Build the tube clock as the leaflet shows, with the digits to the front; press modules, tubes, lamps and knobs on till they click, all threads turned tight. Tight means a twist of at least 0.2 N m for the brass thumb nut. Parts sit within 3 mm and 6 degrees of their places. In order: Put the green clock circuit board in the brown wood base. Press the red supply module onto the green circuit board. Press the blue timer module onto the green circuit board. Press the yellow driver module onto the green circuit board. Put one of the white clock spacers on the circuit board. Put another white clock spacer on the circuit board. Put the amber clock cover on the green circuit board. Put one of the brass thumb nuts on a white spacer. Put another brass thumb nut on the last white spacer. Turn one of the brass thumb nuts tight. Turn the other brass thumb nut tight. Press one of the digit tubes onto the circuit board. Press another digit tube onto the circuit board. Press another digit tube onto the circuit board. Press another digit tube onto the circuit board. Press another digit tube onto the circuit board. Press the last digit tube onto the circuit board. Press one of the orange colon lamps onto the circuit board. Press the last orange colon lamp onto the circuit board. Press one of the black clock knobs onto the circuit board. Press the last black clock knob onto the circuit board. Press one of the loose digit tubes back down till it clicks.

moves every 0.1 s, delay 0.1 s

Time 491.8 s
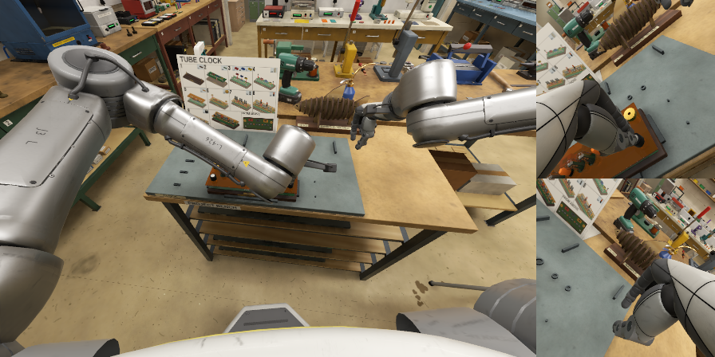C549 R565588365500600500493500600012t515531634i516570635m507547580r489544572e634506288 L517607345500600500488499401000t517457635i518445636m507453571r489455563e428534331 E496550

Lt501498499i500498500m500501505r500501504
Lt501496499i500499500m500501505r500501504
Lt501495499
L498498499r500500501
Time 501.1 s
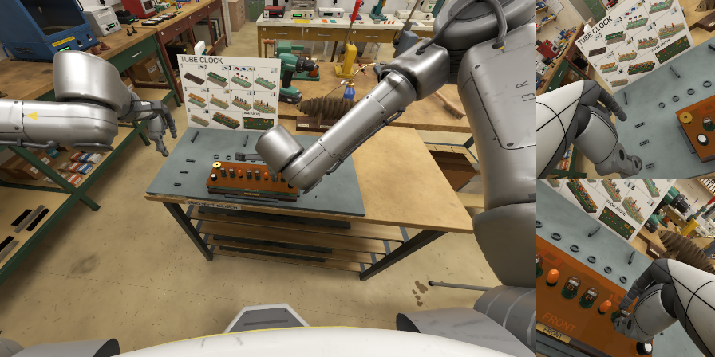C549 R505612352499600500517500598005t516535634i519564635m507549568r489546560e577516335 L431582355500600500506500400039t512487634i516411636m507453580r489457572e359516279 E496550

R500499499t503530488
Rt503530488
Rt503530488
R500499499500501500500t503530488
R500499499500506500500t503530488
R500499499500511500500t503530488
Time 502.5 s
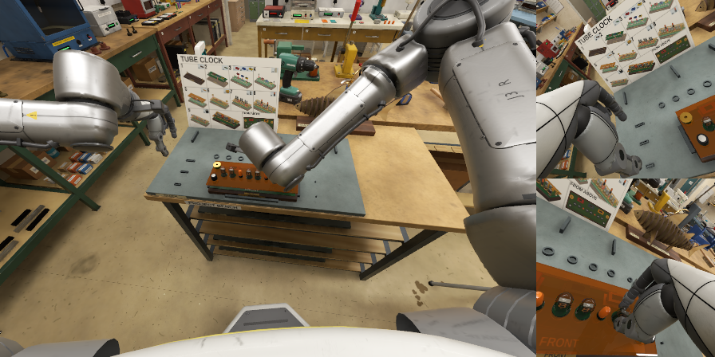C549 R505612352499600500546501589005t516535634i519564635m507549568r489546560e570516336 L431582355500600500506500400039t512487634i516411636m507453580r489457572e360516279 E496550

R501500499500499500500t504530488
R501499499500496500500t504530488
R501497499500493500500t504530488
R501495499500490500500t504527490i503475489
R501492499501489500500t503519493i501483493r500501499
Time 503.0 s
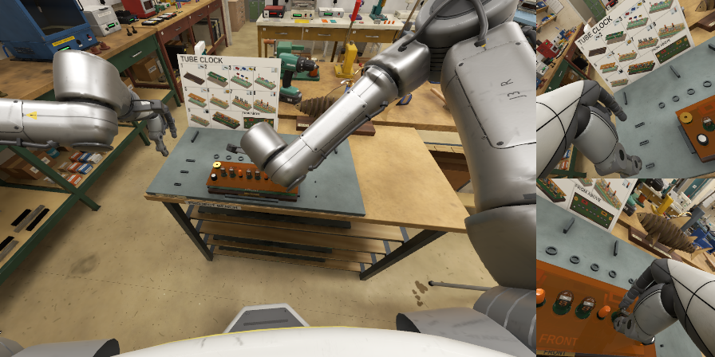C549 R505611352500600500542501591004t516535634i519564635m507549568r489546560e571515336 L431582355500600500506500400039t512487634i516411636m507453580r489457572e360516279 E496550

R502492499501489500500t503514496i502488496
R501493499500489500500i502488496
R501496499500493501500t503513496
Rr500500501
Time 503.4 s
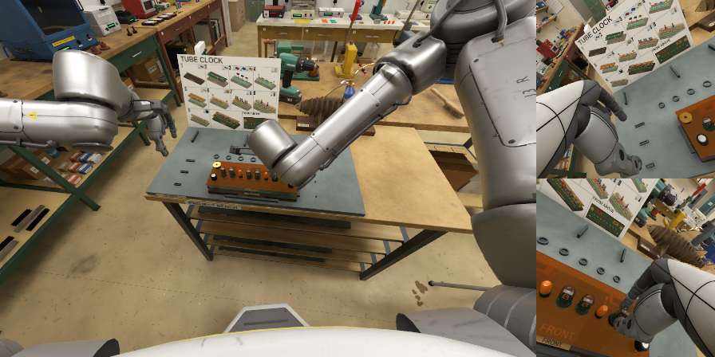C549 R505609352500600500527500596005t516535634i517565635m507549567r489547559e575514335 L431582355500600500506500400039t512487634i516411636m507453580r489457572e360516279 E496550

hold
R501499499500500500500
R501499499500499500500t503516495i503484494
R501500499500496501500t503520493i503480492
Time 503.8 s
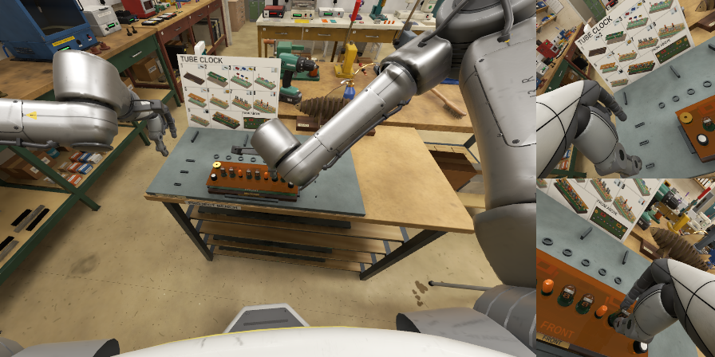C549 R505608352499600500524500597005t516535634i517565635m507549567r489547560e576514335 L431582355500600500506500400039t512487634i516411636m507453580r489457572e360516279 E496550

R501501499501494502500t503521493i503480492e507501499
R502501499501492502500t503521493
R501501499501492502500t503521493
R501503499501495501500
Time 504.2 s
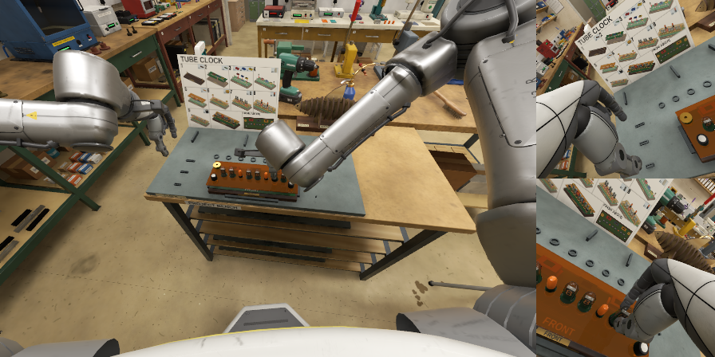C549 R505609352498600501517500599005t516535634i517564635m507549567r489547560e579514334 L431582355500600500506500400039t512487634i516411636m507453580r489457572e360516279 E496550

R501504499
R501505499
R501504499500500501500
R501503499
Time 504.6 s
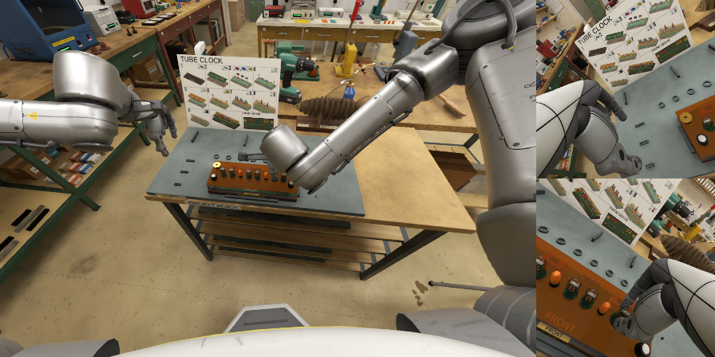C549 R505611352497600502512499599005t516535634i517564635m507549567r489547560e580516334 L431582355500600500506500400039t512487634i516411636m507453580r489457572e360516279 E496550

R501502499
R501501499
Rt503523492i504478491
Rt504528489i505473488
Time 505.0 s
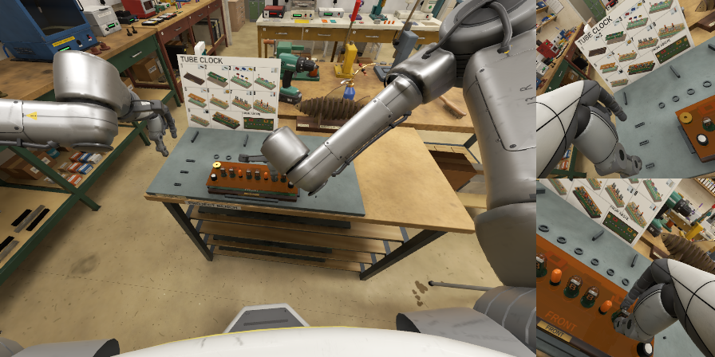C549 R505612352496600501512499599005t516535634i517564635m507549567r489547560e580517335 L431582355500600500506500400039t512487634i516411636m507453580r489457572e359516279 E496550

Rt504532486i506469485
Rt505536483i507466482
Rt505540480i507462478
R501502499t506543477i509459475
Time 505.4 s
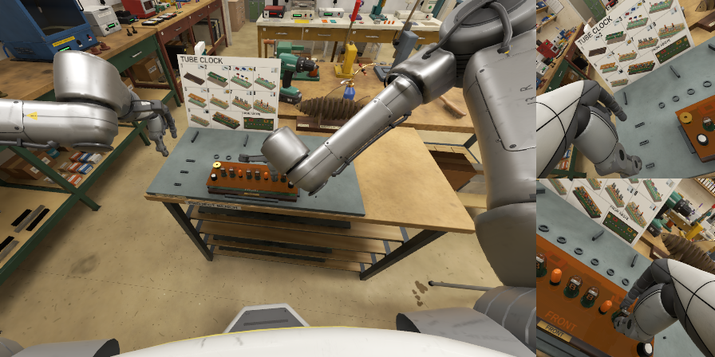C549 R505612352496600501512499599004t516536634i517564635m507549567r489547560e581517335 L431582355500600500506500400039t512487634i516411636m507453580r489457572e360516279 E496550

R501506499t506543477
R501509499t506542477
R501512499t506541478i509458475
R502514500t505541478
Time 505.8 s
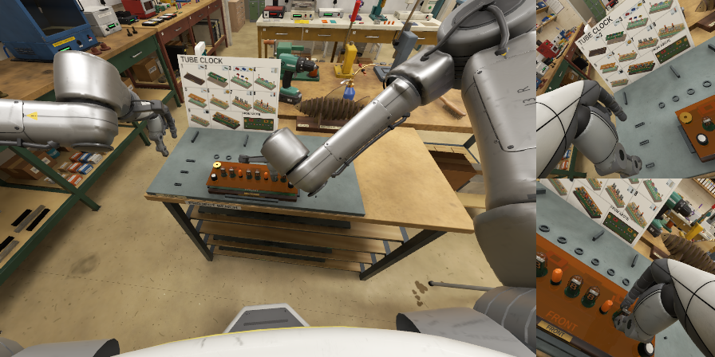C549 R505613352496600502512499599003t516537633i517565635m507549567r489547560e580518335 L431582356500600500506500400039t512487634i516411636m507453580r489457572e360516280 E496550

R502517500t505541477
R502518500t505541477
R502516500t505541477
R503508500t505541478
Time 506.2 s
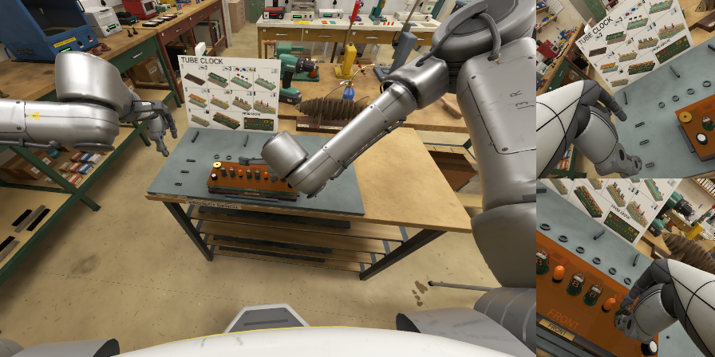C549 R504614353496600503512498599003t517538633i517565635m507549567r489547560e580520337 L431582356500600500506500400039t512487634i516411636m507453580r489457572e360517281 E496550

R503499500t505541478e500495499
R503495500t505541478
R502495499t506541478
Rt506542477i509459476
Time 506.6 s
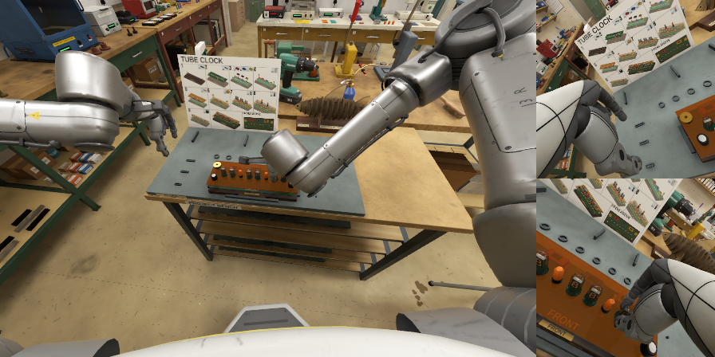C549 R505614352496600501512499599003t516537633i517565635m507549567r489547560e580518335 L431582356500600500506500400039t512487634i516411636m507453580r489457572e360517279 E496550

Rt506542478
Rt506541477
R502497499t502522492i504477491
R502498500t500499500i500499500
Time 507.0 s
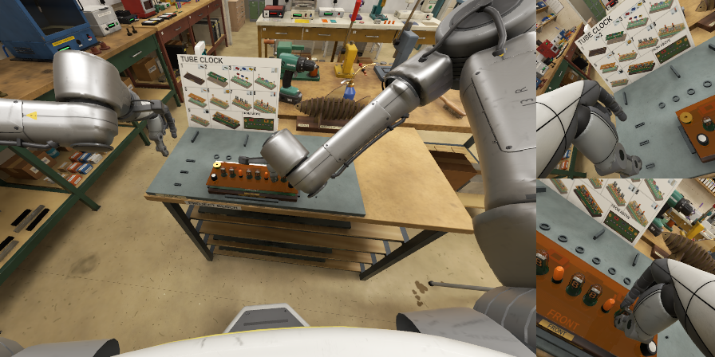C549 R505613352496600501512499599003t517538633i517565635m507549567r489547560e580518335 L431582355500600500506500400039t512487634i516411636m507453580r489457572e360516279 E496550

R503499500i500501500
hold
R502498499t500501499i500501500
R501497499i500501500
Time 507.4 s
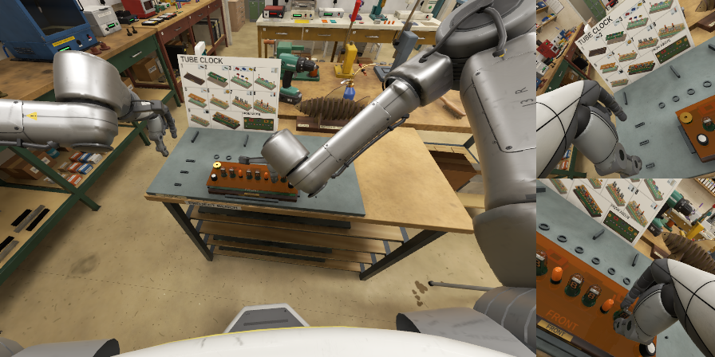C549 R505613352496600501512499599007t516534634i517567635m507549567r489547560e581518335 L431582355500600500506500400039t512487634i516411636m507453580r489457572e360516279 E496550

R501492499t500497499i500505500m500500501
R501482499t499491500i500509500m500500502r500498505
R504472500500499500500t498487500i500512500m500498507
R511465501500499499500t498488501i499512500m500499506r500499506e516470485
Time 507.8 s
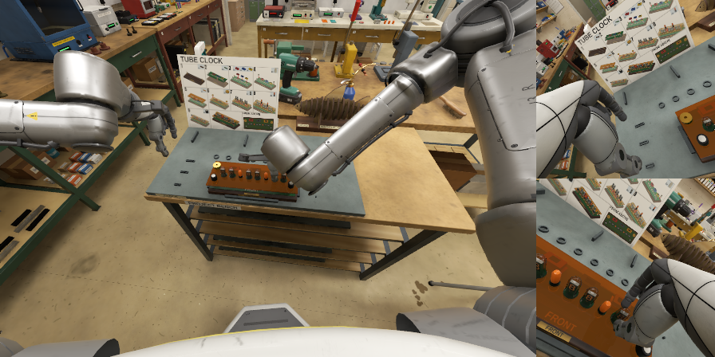C549 R505610352496600501512499599014t515530633i517572635m507549568r489546562e581516334 L431582355500600500506500400039t512487634i516411636m507453580r489457572e360516279 E496550

R522464504500497499500t498490501i499511500m500500507r500499506e527471479
R534466507500496499500t499492500i500510500m500500506e541475474
R543469510499495499500i500506500r500499503e549481469
R547473511499495499500i500502500e551487466
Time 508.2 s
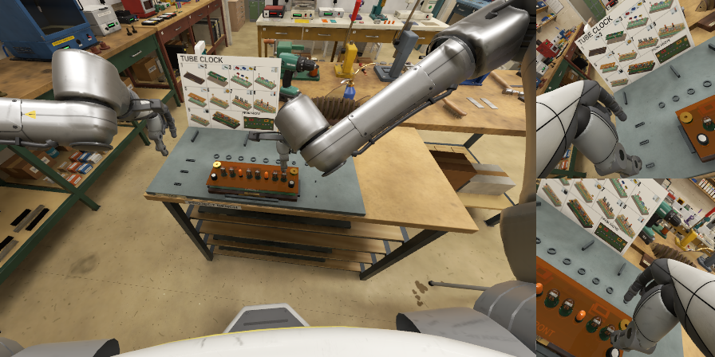C549 R513596354497600501508499600035t513516634i516587635m507547577r489544570e593504326 L431582355500600500506500400039t512487634i516411636m507453580r489457572e360516279 E496550

R548477511500495499500m500500501r500499501e549493464
R548480511500495499500e546496463
R548482511500494499500e543499462
R548485511500494499500e538501463
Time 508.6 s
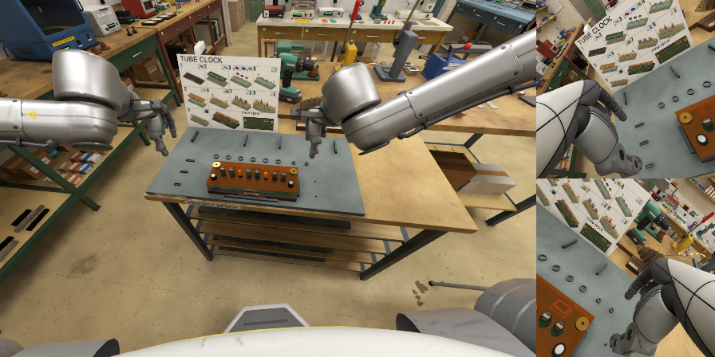C549 R532586359498600501501499600038t513513633i516589635m507547580r489543571e613500311 L431582355500600500506500400039t512487634i516411636m507453580r489457572e359516279 E496550

R543490509500495499500
R532496507500497499500
R519500504
hold
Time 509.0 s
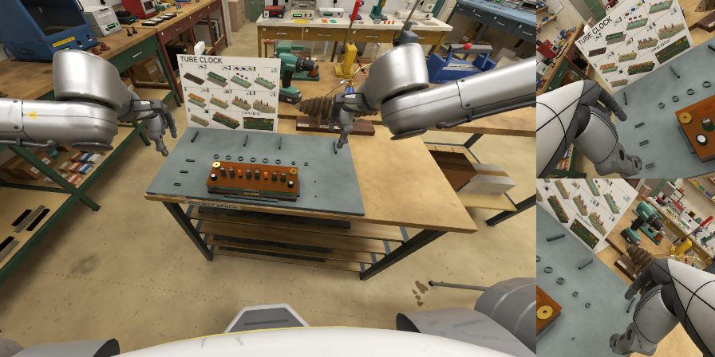C549 R549582363499600500494500600038t513513633i516589635m507547580r489543571e626501297 L431582356500600500506500400039t512487634i516411636m507453580r489457572e359516279 E496550

hold
R499499499500499500500
hold
R501499499500500500500
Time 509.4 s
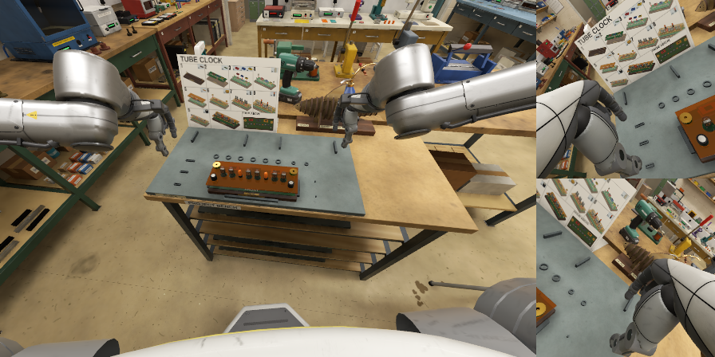C549 R551582364500600500493500600038t513513633i516589635m507547580r489543571e628502296 L431582356500600500506500400039t512487634i516411636m507453580r489457572e359516279 E496550

hold
hold
hold
hold
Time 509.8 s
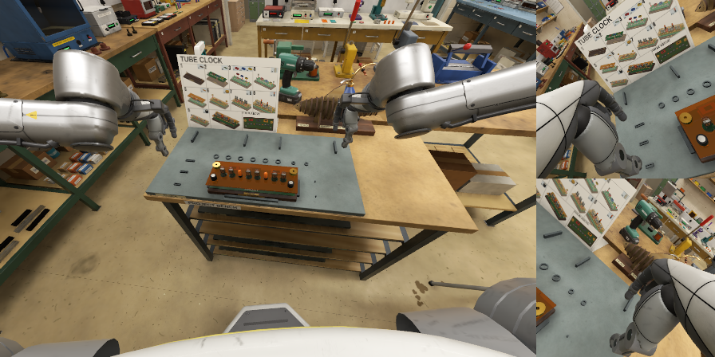C549 R551582364500600500493500600038t513513633i516589635m507547580r489543571e628502296 L431582356500600500506500400039t512487634i516411636m507453580r489457572e359516279 E496550

hold
hold
hold
hold
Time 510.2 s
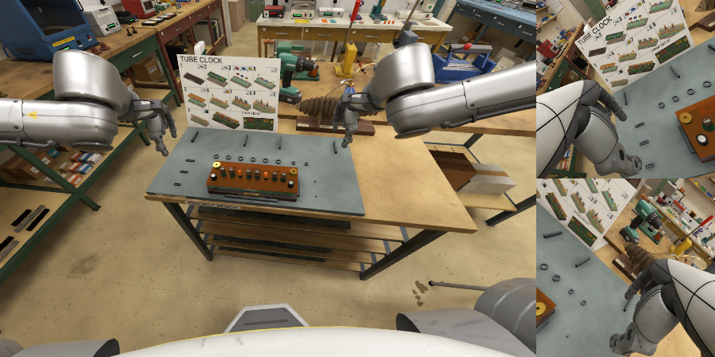C549 R551582364500600500493500600038t513513633i516589635m507547580r489543571e628502296 L431582356500600500506500400039t512487634i516411636m507453580r489457572e359516279 E496550

hold
hold
hold
hold
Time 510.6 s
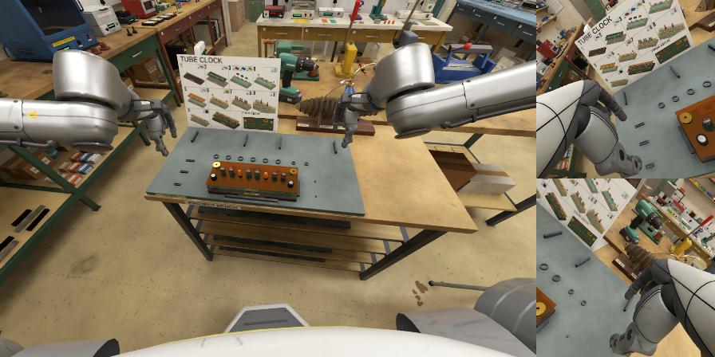C549 R551582364500600500493500600038t513513633i516589635m507547580r489543571e628502296 L431582356500600500506500400039t512487634i516411636m507453580r489457572e359516279 E496550

done
